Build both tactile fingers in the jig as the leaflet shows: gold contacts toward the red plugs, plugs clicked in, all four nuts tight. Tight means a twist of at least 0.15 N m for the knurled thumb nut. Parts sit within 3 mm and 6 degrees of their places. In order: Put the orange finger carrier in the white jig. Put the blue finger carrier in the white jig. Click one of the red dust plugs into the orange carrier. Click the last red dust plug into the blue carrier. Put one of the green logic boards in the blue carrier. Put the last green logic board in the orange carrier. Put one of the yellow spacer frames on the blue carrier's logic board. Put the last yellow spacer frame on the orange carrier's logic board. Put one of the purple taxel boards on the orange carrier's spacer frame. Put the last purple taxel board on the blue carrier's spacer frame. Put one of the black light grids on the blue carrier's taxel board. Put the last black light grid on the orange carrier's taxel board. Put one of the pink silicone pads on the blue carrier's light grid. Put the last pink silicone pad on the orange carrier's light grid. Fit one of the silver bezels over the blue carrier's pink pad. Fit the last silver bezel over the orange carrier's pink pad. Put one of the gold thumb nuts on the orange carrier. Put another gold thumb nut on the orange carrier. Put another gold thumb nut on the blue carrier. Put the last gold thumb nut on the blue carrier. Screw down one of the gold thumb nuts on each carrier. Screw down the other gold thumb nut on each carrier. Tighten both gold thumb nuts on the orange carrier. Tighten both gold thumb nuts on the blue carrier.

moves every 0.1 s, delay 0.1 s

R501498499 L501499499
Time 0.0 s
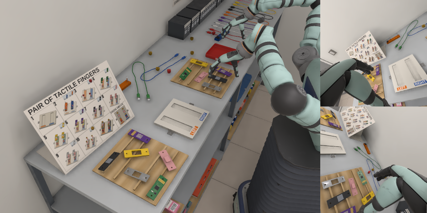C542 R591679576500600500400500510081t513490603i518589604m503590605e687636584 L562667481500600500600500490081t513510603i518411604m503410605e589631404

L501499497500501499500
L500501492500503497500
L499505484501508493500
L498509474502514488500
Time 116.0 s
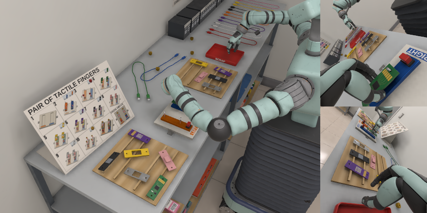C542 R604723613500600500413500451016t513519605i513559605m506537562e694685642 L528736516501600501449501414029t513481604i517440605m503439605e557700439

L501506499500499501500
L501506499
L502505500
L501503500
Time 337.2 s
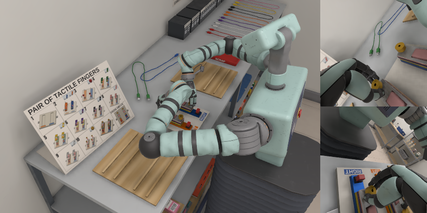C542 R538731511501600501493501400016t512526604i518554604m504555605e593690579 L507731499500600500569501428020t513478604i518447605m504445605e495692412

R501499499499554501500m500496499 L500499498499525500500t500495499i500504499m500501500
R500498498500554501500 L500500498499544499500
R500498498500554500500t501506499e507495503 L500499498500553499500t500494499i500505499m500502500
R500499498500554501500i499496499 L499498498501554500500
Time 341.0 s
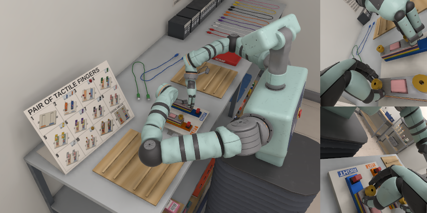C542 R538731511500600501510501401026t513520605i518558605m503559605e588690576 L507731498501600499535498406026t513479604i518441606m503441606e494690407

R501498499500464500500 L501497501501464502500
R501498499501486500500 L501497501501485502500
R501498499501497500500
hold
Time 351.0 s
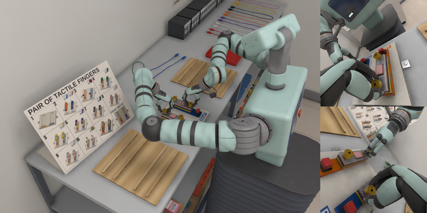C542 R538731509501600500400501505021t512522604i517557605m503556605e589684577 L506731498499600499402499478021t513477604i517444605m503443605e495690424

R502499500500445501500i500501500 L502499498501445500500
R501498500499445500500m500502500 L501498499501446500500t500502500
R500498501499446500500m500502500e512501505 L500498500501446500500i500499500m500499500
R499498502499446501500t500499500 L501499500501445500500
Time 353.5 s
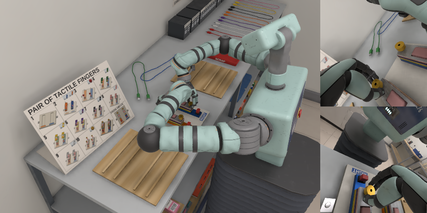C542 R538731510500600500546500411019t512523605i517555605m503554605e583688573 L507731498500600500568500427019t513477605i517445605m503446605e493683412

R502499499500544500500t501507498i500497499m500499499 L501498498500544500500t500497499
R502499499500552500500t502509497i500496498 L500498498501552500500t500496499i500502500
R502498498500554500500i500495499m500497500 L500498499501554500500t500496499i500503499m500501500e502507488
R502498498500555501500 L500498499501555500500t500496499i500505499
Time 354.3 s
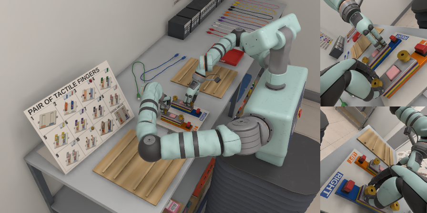C542 R538731510501600501416502445016t511525604i518554605m503553605e599683582 L506731498500600500433499426016t514474604i518445605m504446605e494690412

R500498497500555501500 L501498499500555500500m500503499
R500498497500555501500 L501498499500554500500
R500498497501551501500 L501498499500551500500i499505499
R499497497501531501500t504508498i499495498 L500497500500532501500
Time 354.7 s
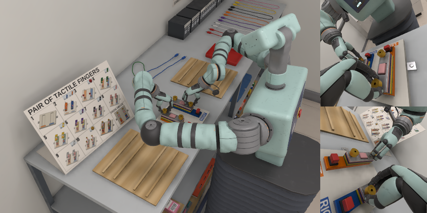C542 R538731510501600499403501524016t511525604i518554605m503553605e582679573 L506731498501600500400501498016t514474604i518446605m503446605e497688431

R500497498502511501500 L501497500500512501500
hold
L501498499
hold
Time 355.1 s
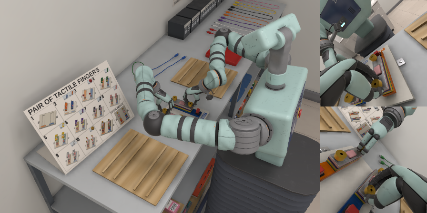C542 R537731510500600500409500542016t512525604i517554605m503553605e579677571 L506731498500600500401500517016t514475604i518446605m503446605e498687434

Lt499496499i500503499
R501498498 L501497498
hold
R501498498 L501497498
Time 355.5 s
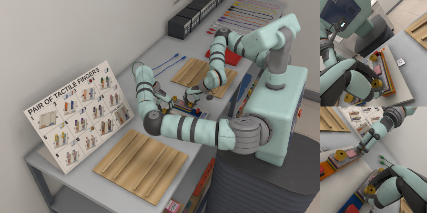C542 R537731510500600500409500542016t512525604i517554605m503553605e579676571 L506731498500600500401500517017t514475604i518446605m503446605e497687434

hold
hold
R501498499499499500500t502505499i500496499 L501498499500499500500t499496499i500502499m500502499
R501498499499498500500t501502500i500499500m500499500 L501498498500498500500t500499500i500501500m500501500
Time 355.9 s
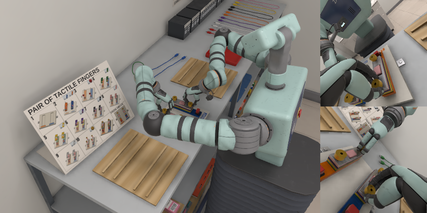C542 R537731510500600500409500541016t513525604i517555605m503553605e579677571 L506731498500600500401500516017t514475604i518446605m503446605e497687434

R501498499500497500500t500499500i500501500m500501500 L501497498500497500500t500501500i500499500m500499500
R501498499500493500500t500499500i500501500m500502500 L501498499500492500500t500501500m500498500
R502499499500475500500t500498500i500502500m500503500 L501499499500474500500t500502500i500498500m500498500
R502499499500456500500t500498500i500502500 L502499498500456500500t500502500i500497500m500498500
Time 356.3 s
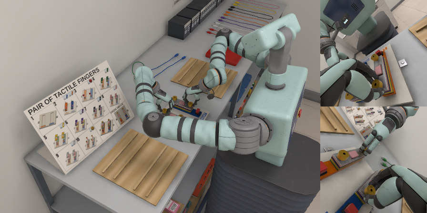C542 R537731509501600500403501523020t512523604i517556605m503555605e584680575 L506731498500600500400500497020t513477604i518444605m503444605e496688429

R502499500500447500500 L502498499500448500500i500498500
R502499500500445500500m500501500 L501498499500446500500m500498500
R501499501499445501500t500499500m500502500e526502512 L501499499501445500500t500501500i500499500
R500498501498446501500m500502500 L501499499501445500500t500502500
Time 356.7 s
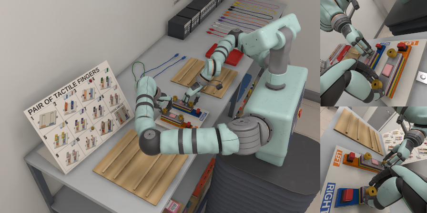C542 R538731510501600501416502445023t512522604i517558605m503557605e599683582 L506731497499600499433499425023t513478604i518442605m503442605e494689410

R500498501499446500500t500499500 L501498499501446500500
R500498501499446500500t500499500e486510493 L501498500501446500500m500499500
R500498500499446500500t500498500i500501500m500501500 L502499500501446500500
R500498500499445499500 L502499501501446500500
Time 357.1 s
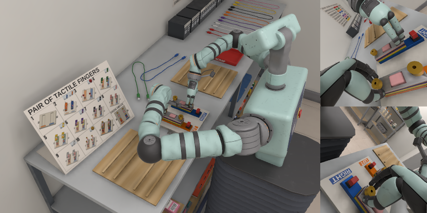C542 R538731510500600501483501401025t512521604i517558605m503558605e595686580 L507731497500600498509498400026t513480604i518442605m503441605e494683403

R500498499499445499500 L501498501501445501500
R501498499500449499500 L500497501501449501500
R501498499500468500500 L501497500501468501500
R501498499500489500500
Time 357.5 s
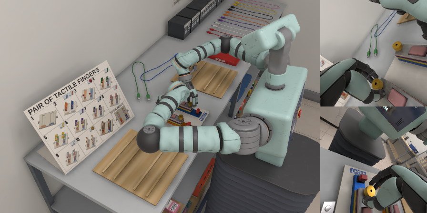C542 R538731510500600499549499413026t512520604i517559605m503559605e582687572 L506731498501600500570500428026t513480604i518442605m503441605e493681412

L502498500500498501500
hold
hold
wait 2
R501499500 L501499499
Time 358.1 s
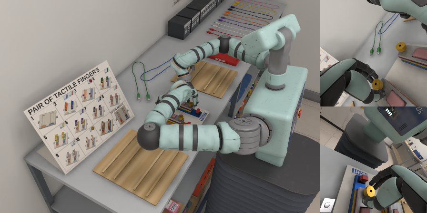C542 R538731510500600499550499414026t512520604i517559605m503559605e581687572 L507731498500600500571500430026t513480604i518442605m503441605e493681413

R501499501 L501500500
hold
hold
hold
R501499499501501500500t500504500i500496500m500495500 L501498499500501500500t499496500i500504500m500505500
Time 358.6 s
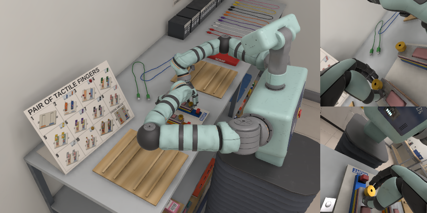C542 R538731511500600499550499414026t512520604i517559605m503559605e582687572 L507731498500600500571500430026t513480604i518442605m503441605e493681413

R501499499501502500500 L501498499499502500500
R501498499500503500500i500495500 L501498500500503500500
R501498500500507500500t500503500i500496500m500497500 L501499500500508500500t500497500i500499500m500503500
R502499500500525500500t500503500i501500500 L501499499500526500500t500502500i500499500m501500500
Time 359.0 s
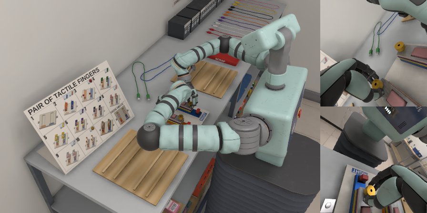C542 R538731511500600500545500410019t512523604i517555606m503554605e583687573 L506731498500600500566499425019t512476604i518444605m503446605e493681412

R503499499500544501500t500501500i500499499m501500500 L501498498500544500500t501498500i499502500m501501500
R502499499500553501500t501503499i500497499m500499499 L501498498500552500500t501494499i499506499m501502499
R502499499499554500500t503507498i500494498m500498499 L501498499501554500500t501492498m500503499
R501498499499554501500t502508498i500494499m500496499 L500498500501555499500t500492498i500507498m500504499
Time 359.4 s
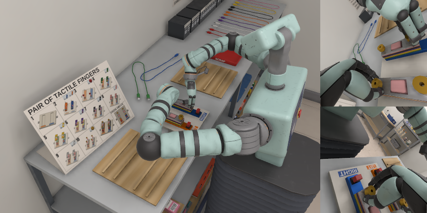C542 R538731510501600501473501404017t512524604i518554605m503554605e596686581 L507731498499600499499499400017t513475604i517444605m504446605e494683403

R501498498500554501500 L500498499501554499500m500504499
R502499498500554500500 L500498499501554499500
R501499497499554500500i499495499 L501498500500555500500
R500498497499555501500 L501498500500555500500
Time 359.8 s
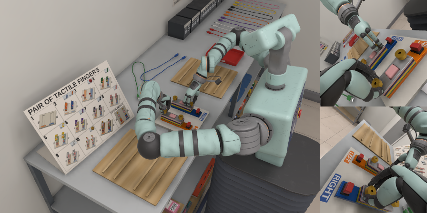C542 R538731510502600501411502454016t512525604i518552605m503554605e598681582 L506731498500600499426499433016t513475604i518445605m504447605e494688412

R500498498500555502500 L501498499500554500500
R500498498501555501500 L501498499500554500500
R500498498501551501500 L501498499500550501500
R500497498501531502500 L501498499500532501500
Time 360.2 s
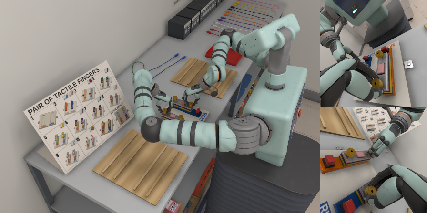C542 R537731510501600499405501533016t512524604i518553605m503554605e582677573 L506731498501600501400501507016t513475604i518445605m504447605e496687431

R500497498501511501500
L501497499499502501500t500496499i500504499m500502499
Rt502505499i500498499m500497499
R501498499 L501498499
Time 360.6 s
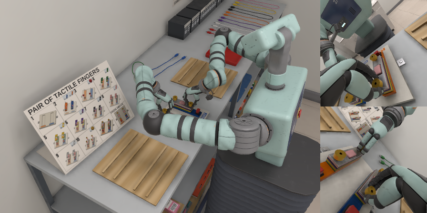C542 R537731510500600500409500542017t512524604i518553605m503554605e579676571 L506731498501600500401501517017t513475604i518445605m503447605e497686434

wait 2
R501498498
L501497498
R501498498
hold
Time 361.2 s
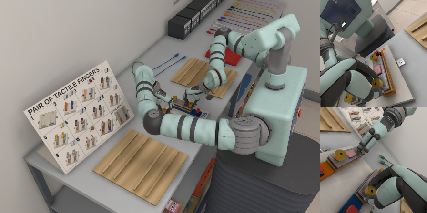C542 R537731510500600500409500542017t512524604i518553605m503554605e579676571 L506731498500600500401500517017t513475604i518445605m503447605e497686434

hold
R502498499500499500500t502504499m500498499 L501498498500499500500t499496499i500503499m500501499
R502498499500498500500t501501500i500499500m500499500 L501498498500498501500t500499500i500501500m500501500
R501498499500497500500t500499500i500501500m500501500 L501498498500497501500t500501500i500499500m500499500
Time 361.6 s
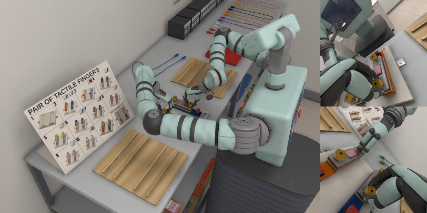C542 R537731510500600500409500540017t512524604i518553605m503554605e579676571 L506731498500600500401500516017t513475604i518445605m503447605e497686433

R501498499501493500500t500498500i500501500m500501500 L501498499500492500500t500501500i500498500m500499500
R502499499500475500500t500498500i500502500m500502500 L502498499500474500500t500502500i500498500m500498500
R502499499500456499500t500497500i500503500m500502500 L502499498500456500500t500502500i500497500m500498500
R502499500500447500500t500498500m500502500 L501499499501448500500i500499500m500498500
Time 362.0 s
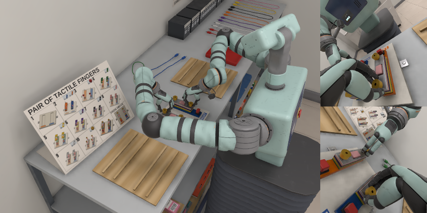C542 R538731509501600500401501514021t512522604i518555605m503556606e588681577 L506731498499600499401499487021t513477604i518443605m503445605e495688424

R502499500499445500500i500502500m500503500 L501498499501446500500
R501498501499445500500i500502500 L501498499501446500500
R500497501499446501500 L501499499501445500500t500501500m500498500
R500498501498446501500 L501499500501445500500i500499500
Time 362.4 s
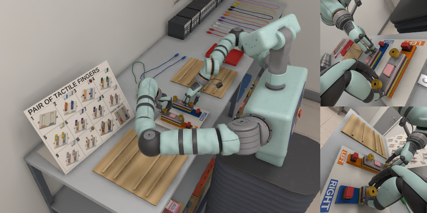C542 R538731510501600502423502437025t512521604i518558605m503559606e599681583 L506731498499600498441498419023t513478604i518442605m503443605e494686406

R500498501498446500500t501499500e487512493 L502498500501446500500t500501500
R500498500499446500500 L502498500502446500500
R500499500499445499500 L502498500502446500500t500501500
R500498499500445499500 L501498501501446500500
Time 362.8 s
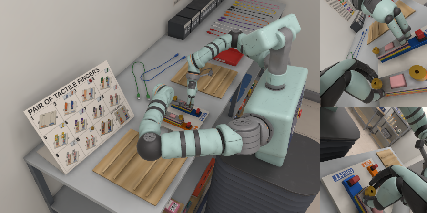C542 R538731510500600501493501400026t513520604i518558605m503559606e591686578 L507731498500600499520499402025t513479604i518441605m503441605e493681404

R500498499500449500500 L500498501501449501500
R500498500500468500500 L501497501501468502500
hold
R502498499
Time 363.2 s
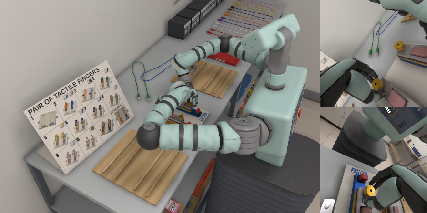C542 R537731510500600500550500414026t513520604i518558605m503559606e581686572 L506731498500600501571500429026t513480604i518441605m503441605e493679413

hold
hold
hold
R501499500 L501500500
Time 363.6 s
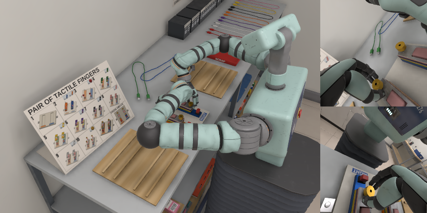C542 R538731510500600500550500414026t513520604i518558605m503559606e581686572 L507731498499600500571500429026t513480604i518441605m503441605e493679413

R501499500 L501500500
R501499500 L501499500500499500500
R501499500
hold
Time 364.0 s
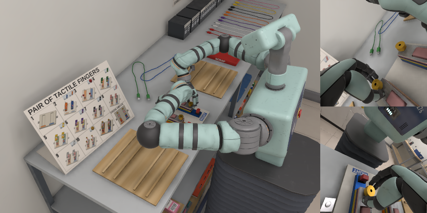C542 R538731511500600500550500414026t513520604i518558605m503559606e581686572 L507731498500600500571500430026t513480604i518441605m503441605e493679414

hold
Rt500504500i500496500m501494499 L501498499500501500500t500496500i500504500m500505500
R501499500500502500500 L501498499500503500500
R501499500500503500500i500496500m500494499 L501499500500504500500t500496500i500504500m500506500
R501498499500507500500t500503500i500496500m500497500 L501499500500507500500t500499500i500504500
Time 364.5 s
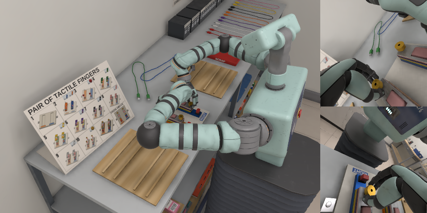C542 R538731511500600500548500412019t513523604i518555605m504554605e582686572 L507731498500600500569500427019t513477604i518445605m503446606e493679413

R502498499500525500500t500503500i499500500m500501500 L501499499500525499500t500497499i500501499m500501499
R502499499500544500500t500502500i500498500m500499500 L501499498500544499500t501493498i500503499m500501499
R502499499500553500500t501506499i500496499m500498499 L501499498500553500500t501491498i499504499m500502499
R502498499500555501500t501508498i500494498m500497499 L501498499501555500500i499506498
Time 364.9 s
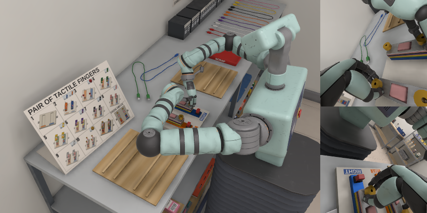C542 R538731510501600501493501400018t512524604i518554606m503554605e593685579 L507732498500600498519498402017t513475604i518445605m503447605e493681404

R502498498500554501500t502508498 L500498499501554500500t500494499i499507498m501503499
R502498498499554501500t503509498i499493498m500496499 L500498499501554499500i500508498
R502499498499554501500 L500498499500555499500
R501499497500554500500 L501498500500555499500m500503499
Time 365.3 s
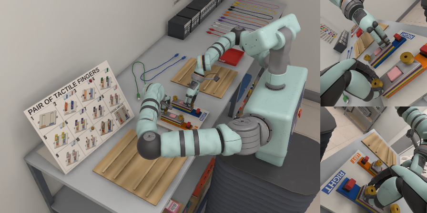C542 R538732510501600501422502437016t511525604i518554605m503553605e600680583 L506731498499600499441499419016t513475604i518445605m504447605e493685408

R500498497500554501500 L501498500500554499500
R500498498500555502500 L501498499500554500500
R500498498500555501500 L501498499500555500500
R500497497500551501500 L501498500500551500500t499493498i500506498
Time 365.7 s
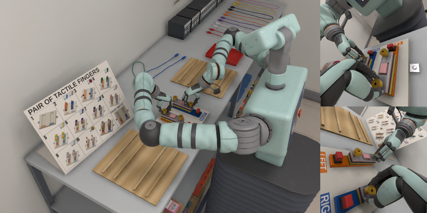C542 R538731510501600499401501515016t512525604i518553605m503553605e587679576 L506731498500600500401500489016t513475604i518446605m503448605e495686427

R500497497501531501500 L501498500500532500500
R500497498502511501500
hold
Rt503508498i500495499m500498500
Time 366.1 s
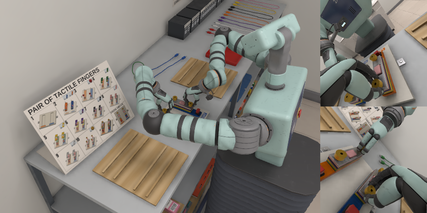C542 R537731510500600500409500542016t512525604i518553605m503552605e579675571 L506731498501600500401501516016t513475604i518446605m503448605e497685434

Rt503506499
hold
R501498498 L501497498
Rt502507498
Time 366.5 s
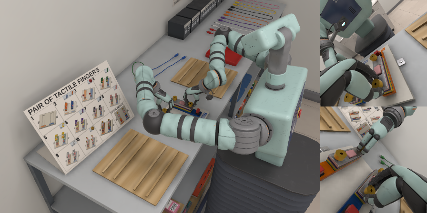C542 R537731510500600500409500542016t513524605i518554606m503552606e579675571 L506731498500600500401500516016t513475604i518446605m503448605e497685434

R501498498
Rt502506498i500496498m500499499
hold
hold
R501498499500499500500t501503500i500497500m500499500 Lt500496499i500503499m500501499
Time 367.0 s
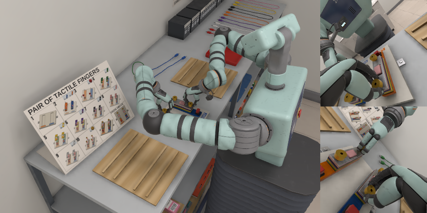C542 R537731510500600500409500542016t513524604i518554605m503553605e578674570 L506731498500600500401500516016t513475604i518446605m503448605e497685434

R501498499500498500500t500500501i500500501m500500501 L501497498500499501500t500501500i500501500m500501500
R501498499500497500500t500499500i500501500m500501500 L501497498500497501500i500499500m500499500
R502498499500493500500t500498500i500502500m500502500 L501498498500492500500t500502500i500498500m500498500
R502499499499475500500i500502500m500503500 L501499498500474499500t500502500i500497500m500497500
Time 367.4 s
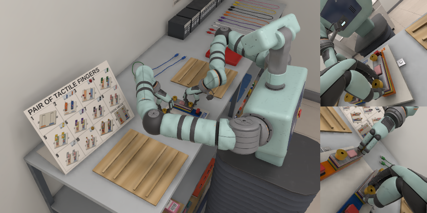C542 R537731510500600500407500538019t513523605i518555606m503553606e580676572 L506731498499600500401499513019t512477604i518445605m503447605e497685432

R502499499500456499500t500497500i500503500m500503500 L502499499500456500500t500502500i500497500m500497500
R502499500500447500500i500503500m500503500 L502498499500448500500i500499500
R502499500499445501500 L501498499501446500500m500497500e496498455
R501499500499445500500m500503500 L501498499501445500500t500501500i500499500
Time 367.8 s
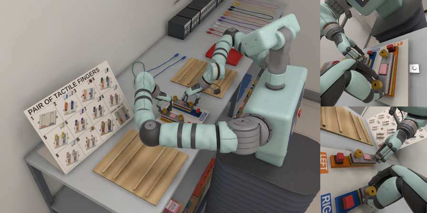C542 R538731510502600501404502473025t513521605i518558606m503557606e597681582 L506731498499600499414499450024t512479604i518442605m503443605e494686414

R500498501499446500500 L501498499501445500500
R499498501498447501500 L501499500501446500500
R499498501498446501500m501500500 L501499500502446500500
R500498501499445500500 L502499500501446500500
